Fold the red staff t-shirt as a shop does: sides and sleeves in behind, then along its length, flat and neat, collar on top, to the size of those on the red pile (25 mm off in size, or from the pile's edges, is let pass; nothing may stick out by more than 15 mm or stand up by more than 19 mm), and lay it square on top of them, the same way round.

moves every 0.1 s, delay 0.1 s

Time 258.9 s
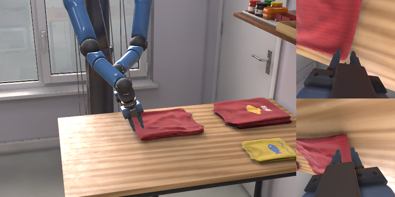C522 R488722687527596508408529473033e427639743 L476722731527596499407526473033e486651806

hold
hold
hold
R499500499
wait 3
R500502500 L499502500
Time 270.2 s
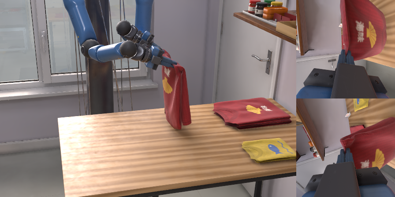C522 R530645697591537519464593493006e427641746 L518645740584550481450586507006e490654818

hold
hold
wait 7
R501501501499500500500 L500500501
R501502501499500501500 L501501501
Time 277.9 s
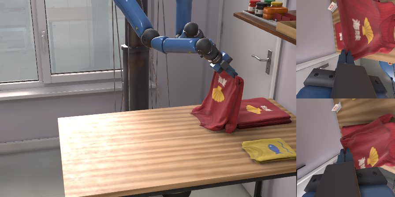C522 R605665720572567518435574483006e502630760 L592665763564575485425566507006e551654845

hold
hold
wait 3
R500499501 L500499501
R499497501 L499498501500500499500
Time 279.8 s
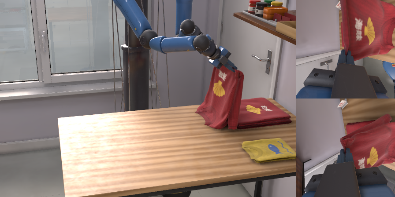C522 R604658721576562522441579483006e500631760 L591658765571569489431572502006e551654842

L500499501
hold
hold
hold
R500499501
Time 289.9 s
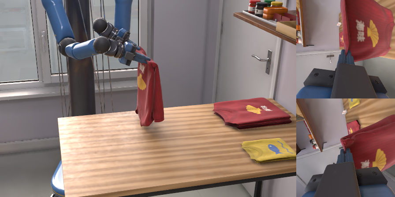C522 R500643705591538519463593492006e397641754 L487644749584550480450587506006e460654826

B492450499
B491448499
B491447500
B491446500
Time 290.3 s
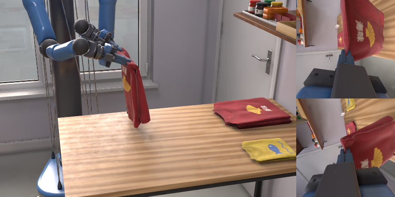C522 R475643697591537518463593492006e375641747 L462644741584550480450587506006e438654820

B491445499
B490444499
B490444499
B490445499
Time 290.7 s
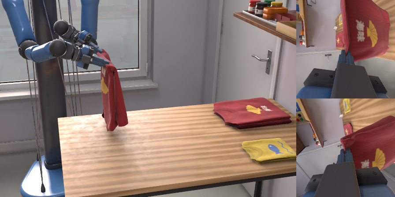C522 R451643690591537518463593492006e351641740 L438644734584550480450587506006e414654813

B491446499
B491447500
B491448500
B491450500
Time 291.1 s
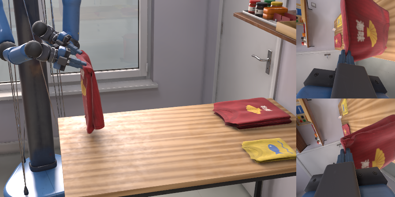C522 R427643683591537518464593493006e327641734 L414643727584550480451587507006e391654806

B492452499
B493455499
B493458499
B493461500
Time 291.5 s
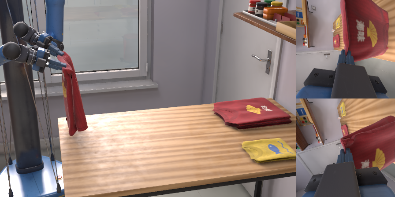C522 R406643677591537518464593493006e306641727 L393643721584550480451587507006e370654799

B494465500
B495469500
B495472500
B496476500
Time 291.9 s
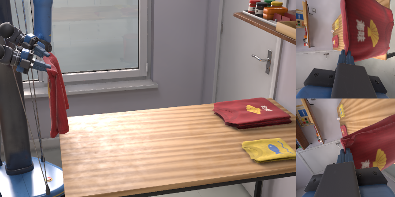C522 R391643673591537518464593493006e291641723 L379643717584550480451587507006e354654795

B497481499
B497486499
B498490500
hold
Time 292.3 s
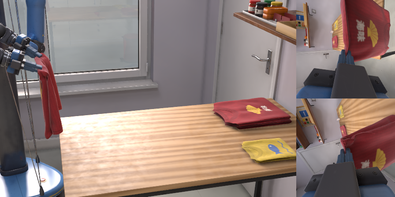C522 R383643670591537518464593493006e282641721 L371643714584550479451587507006e345654792

hold
hold
B500499500
hold
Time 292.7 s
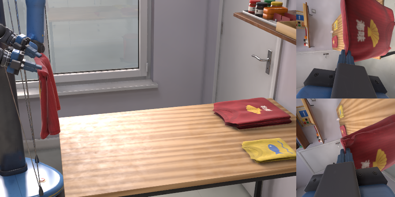C522 R383643671591537518463593493006e281641720 L371644715584550479450587507006e344654792

hold
hold
hold
hold
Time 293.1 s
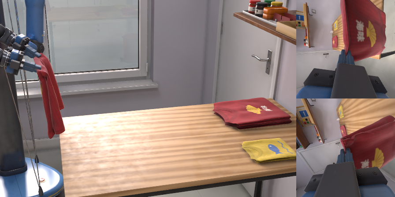C522 R383643670591537518464593493006e281641720 L370643714584550479451587507006e344654792

hold
hold
hold
hold
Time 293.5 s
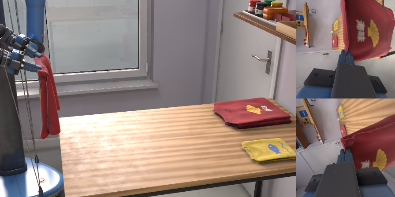C522 R383643670591537518463593493006e281641720 L371644714584550479450587507006e344654792

hold
hold
hold
hold
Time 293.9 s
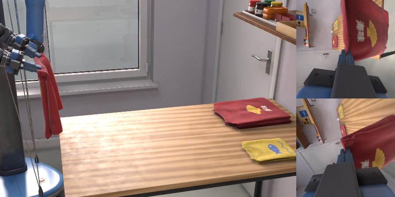C522 R383643670591537518463593493006e281641720 L370643714584550479451587507006e344654792

hold
hold
hold
hold
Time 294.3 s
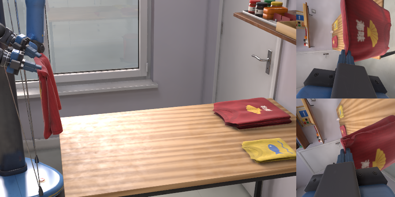C522 R383643670591537518463593493006e281641720 L371644714584550479451587507006e344654792

hold
hold
hold
hold
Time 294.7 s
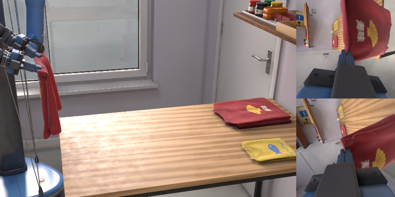C522 R383643670591537518463593493006e281641720 L370643714584550479451587507006e344654792

hold
hold
hold
R499500500 L499500500
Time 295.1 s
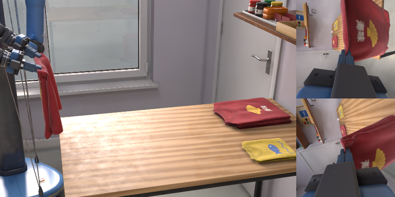C522 R383643670591537518463593493006e281641720 L370643714584550479451587507006e344654792

R499501500500500500500 L499501500
R498502500500500501500 L498502500500501501500
R497504499 L496504500
R495506499500500502500 L495506499500501501500
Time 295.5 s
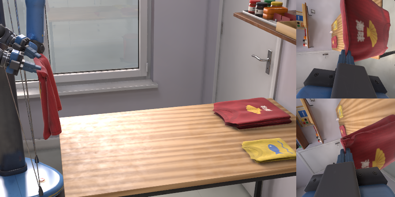C522 R382644670591538518462592493006e281641720 L370644714584551479450586507006e344654792

R495507499499500502500 L495507499501501502500
R495508498499500503500 L494508499501502502500
R494510498500500503500 L494510499500502503500
R495512499499500504500 L495512499500502504500
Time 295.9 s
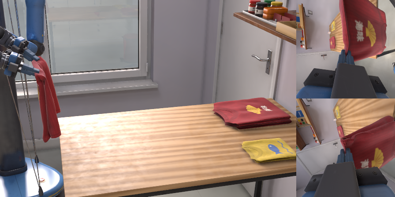C522 R380647670589542518459591492006e280642720 L368648713582553477447585509006e344654793

R496513500499500505500 L496513499501502504500
R498513500499499506500 L497513499501500506500
R498514499498499508500 L498514500501499508500
R499514499498500508500 L498514500502499509500
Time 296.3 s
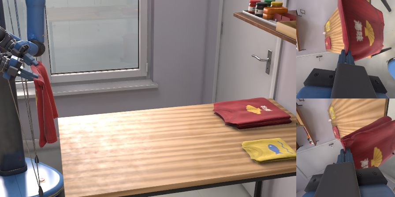C522 R378653669585550518452587490006e280642720 L366654713577560477441580510006e345654794

R499515499498500508500 L498515500502499509500
R500515499498499508500 L498515500501499509500
R500515499498499509500 L499515500501499509500
R499515500498499509500 L499515500501499509500
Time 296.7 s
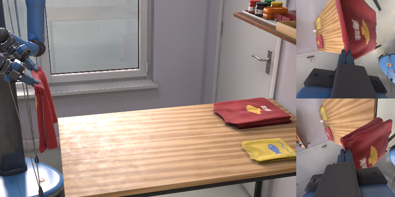C522 R378660669579559517442581487006e282640719 L365660713569569480431572511006e345654794

R499516500497499508500 L499515500501499509500
R499515499497499508500 L499515500502499509500
R499515499498500509500 L498516500502499509500
R499515499498500510500 L498516500500497509500
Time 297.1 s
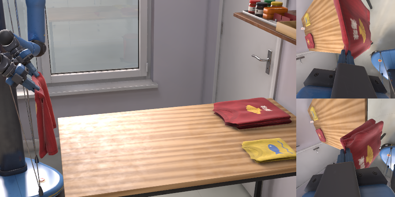C522 R378667669569570516432571484006e285639718 L365668712558580483421560511006e346654794

R499516500497499510500 L499515500500495509500
R499515499497499511500 L499515500500493510500
R499515499497499512500 L498515499499491511500
R499515500496499512500 L498515499499490511500
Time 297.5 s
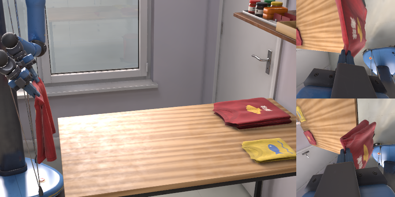C522 R377675668557581514421558480006e288636717 L365675712547587488412548503006e347654793

R499515499496499511500 L498515499499490511500
R498516499497499512500 L498515500499491511500
R498515500497499512500 L498515500499491510500
R498514500496499511500 L499515500499491510500
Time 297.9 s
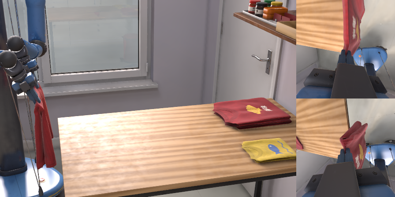C522 R377682668541591511413542477006e294633716 L364682712534594493406533490006e348654791

R499513500497499510500 L499513500499491510500
R499512500497499509500 L498511500499493508500
R499510499497499508500 L498510499499494507500
R499508500498499507500 L499508500499495506500
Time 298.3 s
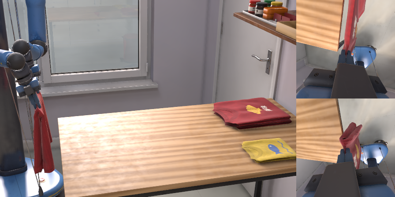C522 R376688668527596507408528473005e299629715 L363688712522597495405520478006e348654791

R499505500499500505500 L499506500499496504500
R499503500499500503500 L499504500500497503500
R499502500 L499502500
R500501500500500501500
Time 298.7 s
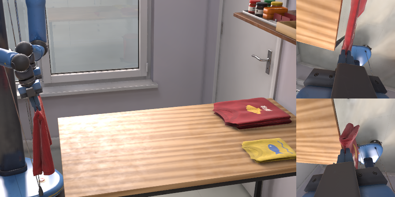C522 R376690667521598506406522473005e302626715 L363691711516599496405515473006e349654791

R500500500500500501500
hold
hold
hold
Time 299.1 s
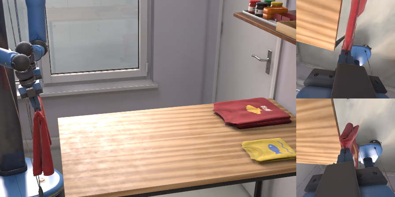C522 R376690667520598506406521472005e303625714 L363691711516599496405514472006e349654791

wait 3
L500499500499499501500
hold
R499500500 L500501501500500500500
R499504500e500505500 L500505501e500505500
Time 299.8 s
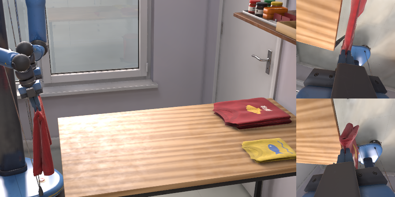C522 R376690667520598506406521472005e303625714 L363691711515599495405514472006e349654791

R500511500e500512500 L500511500e500512499
R500517500e500518500 L500517500e500518499
R500522500e500520500 L500522500e500520500
R500525500e501520500 L500525500e500521501
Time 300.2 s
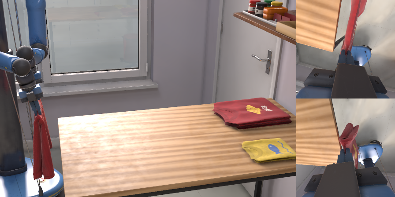C522 R376697667520598506406521472005e303630714 L363697711516599496405514472006e349658791

R500524500e501520500 L500524500e500521501
R500520500e500520500 L499521501e500521500
R500519501e500520500 L499519501e500520500
R500519501e500520500 L500518500e500520500
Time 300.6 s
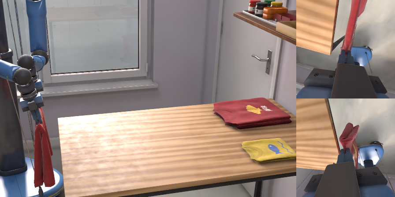C522 R376707667520598506406521472005e303639714 L363708711516599496405514472006e349668792

R500520500e500520500 L500519500e500520500
R500519500e500520500 L500519500e500520500
R500519500e500520500 L500520500e500520500
R500519500e500520500 L500519501e500520500
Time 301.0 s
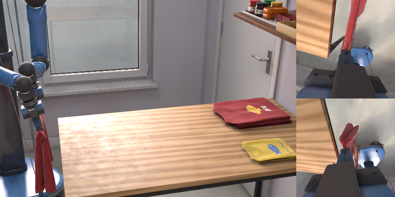C522 R376716667520598506406521472005e303648714 L363717711516599496405514472006e349677792

R499518500e500520500 L500517501e500520500
R499514500e499521501 L500514500e500520499
R500508500e500516501 L499508500e500515498
hold
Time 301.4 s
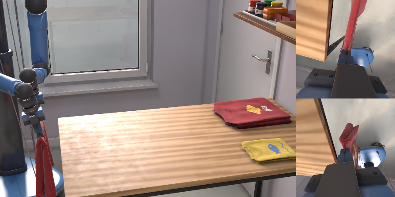C522 R376724667520598506406521472005e303657714 L363724711516599496405514472006e349685791

L500500500
hold
hold
hold
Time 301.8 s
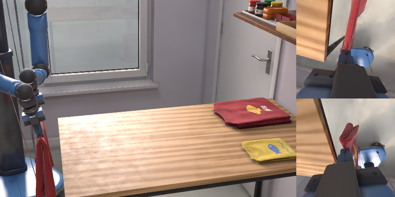C522 R376724667520598506406521472005e303658714 L363724711516599495405514472006e349687791

B500501500
B501508500
B503519500
B505531500
B507541500
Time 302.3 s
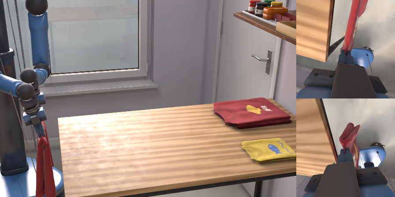C522 R378723668521598506406522473005e306658715 L366724712516599496405515472006e353687792

B508550500
B509556500
B510559500
B510560500
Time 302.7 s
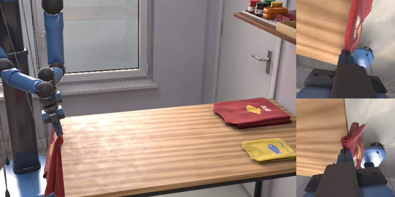C522 R400724674520598506406521472005e327658722 L387724718516599496405514472006e373687798

B509559500
B508554500
B508548500
B507540500
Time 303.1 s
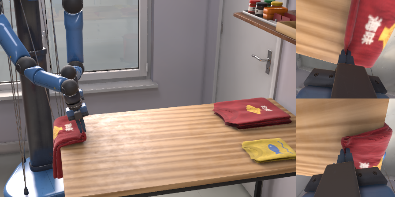C522 R425724682520598506406520472005e352658729 L413724726515599495405513472006e398687806

B505530500
B503517500
B501506500
hold
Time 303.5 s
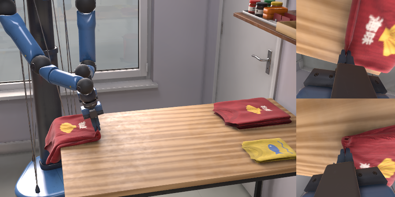C522 R440724686519598506406520472005e366658733 L427724730515599495405513472006e412687810

hold
hold
hold
hold
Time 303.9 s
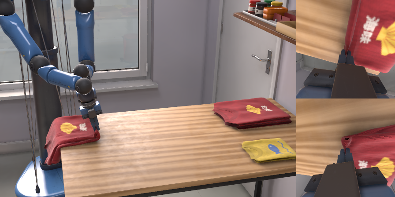C522 R438723686520598506406521473005e365658733 L425724730516599496405514472006e412687810

hold
hold
hold
hold
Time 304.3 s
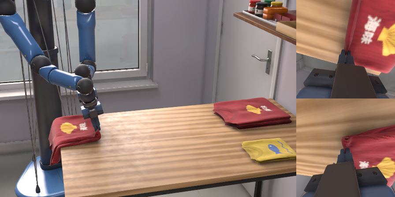C522 R439724686520598506406521472005e366658733 L426724730516599495405514472006e412687810

hold
hold
hold
hold
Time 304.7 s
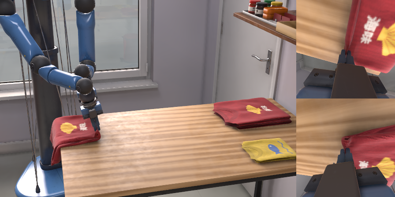C522 R439724686520598506406521472005e366658733 L426724730516599495405514472006e412687810

hold
hold
hold
hold
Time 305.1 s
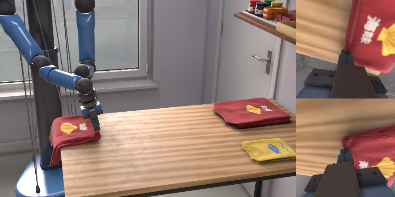C522 R439724686520598506406521472005e366658733 L426724730516599495405514472006e412687810

hold
hold
hold
hold
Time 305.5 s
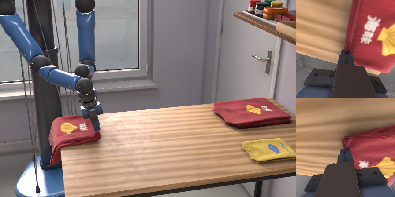C522 R439724686520598506406521472005e366658733 L426724730516599495405514472006e412687810

hold
hold
hold
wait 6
B501503500
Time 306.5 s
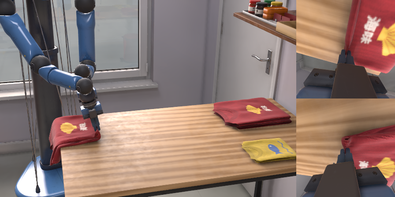C522 R439724686520598506406521472005e366658733 L426724730516599495405514472006e412687810

B502511500
B504523500
B506535500
B509545500
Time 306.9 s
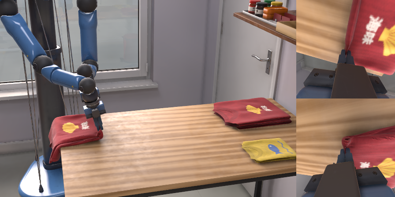C522 R444723687520598506406521473005e370658734 L431724731516599496405515472006e417687811

B510553500
B511558500
B512561499
B512561499
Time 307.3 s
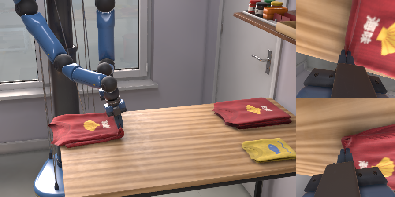C522 R469724694520598506406521472005e393658740 L456724738516599495405514472006e439687817

B512560499
B511556500
B510550500
B508543500
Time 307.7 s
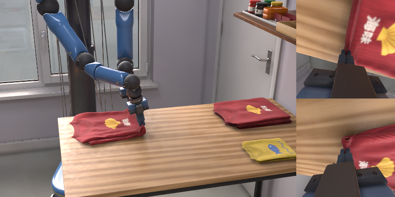C522 R492724700520598506406521473005e419658747 L479724744516599495405514472006e465687823

B506534500
B504522500
B502510500
hold
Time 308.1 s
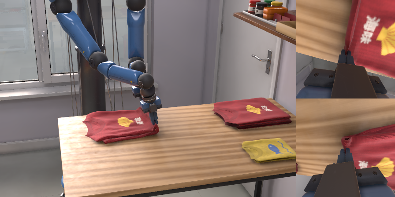C522 R508724704519598506406520473005e434658751 L495724748515599495405513472006e481687828

hold
hold
hold
hold
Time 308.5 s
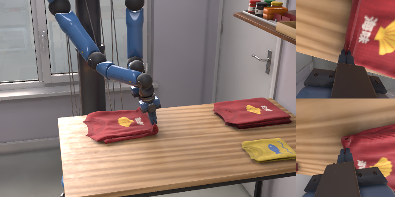C522 R507723704520598506406521473005e434658751 L494724748516599496405514472006e481687828

hold
hold
hold
hold
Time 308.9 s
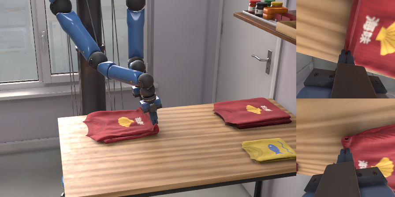C522 R508724704520598506406521473005e435658751 L495724748516599495405514472006e481687828

hold
hold
hold
hold
